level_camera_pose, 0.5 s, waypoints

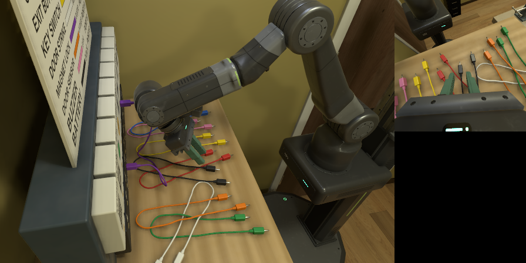R 49 586 529, 61 79 -8, -13 0 -99, 28. Camera 643, 5 68 73, 100 -7 0
R512646382561579492487500401028

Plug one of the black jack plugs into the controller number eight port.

R520656381558581494489500401028
